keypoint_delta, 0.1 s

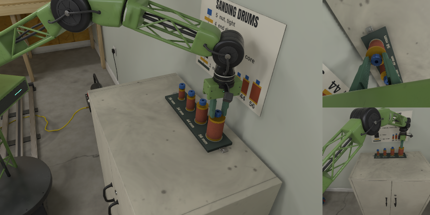R 196 552 713, 0 100 0, -97 0 -26, 32. Base. Camera 656, 1 59 81, 100 -1 0

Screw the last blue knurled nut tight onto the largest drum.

R500500500480500506520500494 B500500500
